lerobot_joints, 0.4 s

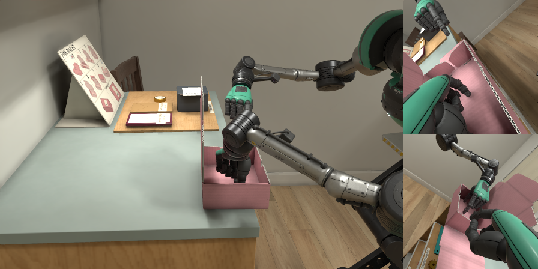R joints 26 58 -18 103 110 -70 -64, 457 -210 925, 10 32 -94, 16 93 33, 0, tips 32 78 95, 29 110 122, 5 40 64, -10 38 59, -22 37 54. L joints 52 27 -46 89 77 -79 -49, 493 35 866, 2 -1 -100, 1 100 -1, 51, tips 15 -1 124, 15 -90 125, 6 -44 73, -9 -41 64, -21 -39 58. Torso joints 253. Base. Camera 609 907 1347, -3 -93 -36, -100 3 1
{"right_j1.pos": 26.3, "right_j2.pos": 57.7, "right_j3.pos": -17.9, "right_j4.pos": 102.7, "right_j5.pos": 109.6, "right_j6.pos": -70.2, "right_j7.pos": -64.3, "right_grip.pos": 0, "right_thumb_x.pos": 32.3, "right_thumb_y.pos": 77.7, "right_thumb_z.pos": 94.7, "right_index_x.pos": 29.2, "right_index_y.pos": 109.8, "right_index_z.pos": 121.6, "right_middle_x.pos": 5.0, "right_middle_y.pos": 40.5, "right_middle_z.pos": 64.0, "right_ring_x.pos": -9.7, "right_ring_y.pos": 37.7, "right_ring_z.pos": 58.6, "right_little_x.pos": -21.7, "right_little_y.pos": 37.4, "right_little_z.pos": 54.3, "left_j1.pos": 52.0, "left_j2.pos": 27.1, "left_j3.pos": -46.3, "left_j4.pos": 88.9, "left_j5.pos": 77.2, "left_j6.pos": -78.7, "left_j7.pos": -48.9, "left_grip.pos": 53, "left_thumb_x.pos": 15.5, "left_thumb_y.pos": -0.8, "left_thumb_z.pos": 123.7, "left_index_x.pos": 15.4, "left_index_y.pos": -89.8, "left_index_z.pos": 125.3, "left_middle_x.pos": 6.2, "left_middle_y.pos": -43.9, "left_middle_z.pos": 73.0, "left_ring_x.pos": -9.5, "left_ring_y.pos": -40.9, "left_ring_z.pos": 64.2, "left_little_x.pos": -21.1, "left_little_y.pos": -39.0, "left_little_z.pos": 58.4, "t1.pos": 252.7, "forward.pos": 0.0, "left.pos": 0.0, "turn_left.pos": 0.0}

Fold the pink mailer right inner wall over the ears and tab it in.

{"right_j1.pos": -9.9, "right_j2.pos": 65.8, "right_j3.pos": 7.8, "right_j4.pos": 114.4, "right_j5.pos": 119.8, "right_j6.pos": -50.8, "right_j7.pos": -70.0, "right_grip.pos": 0, "right_thumb_x.pos": 32.8, "right_thumb_y.pos": 77.8, "right_thumb_z.pos": 94.0, "right_index_x.pos": 29.8, "right_index_y.pos": 109.9, "right_index_z.pos": 121.2, "right_middle_x.pos": 5.0, "right_middle_y.pos": 40.5, "right_middle_z.pos": 63.9, "right_ring_x.pos": -9.7, "right_ring_y.pos": 37.8, "right_ring_z.pos": 58.5, "right_little_x.pos": -21.6, "right_little_y.pos": 37.4, "right_little_z.pos": 54.2, "left_j1.pos": 50.9, "left_j2.pos": 26.9, "left_j3.pos": -46.8, "left_j4.pos": 87.4, "left_j5.pos": 76.9, "left_j6.pos": -77.7, "left_j7.pos": -50.4, "left_grip.pos": 50, "left_thumb_x.pos": 15.1, "left_thumb_y.pos": -3.6, "left_thumb_z.pos": 124.0, "left_index_x.pos": 15.8, "left_index_y.pos": -89.4, "left_index_z.pos": 125.6, "left_middle_x.pos": 6.3, "left_middle_y.pos": -43.9, "left_middle_z.pos": 73.2, "left_ring_x.pos": -9.5, "left_ring_y.pos": -40.9, "left_ring_z.pos": 64.3, "left_little_x.pos": -20.9, "left_little_y.pos": -39.1, "left_little_z.pos": 58.5, "t1.pos": 253.3, "forward.pos": 0.0, "left.pos": 0.0, "turn_left.pos": 0.0}
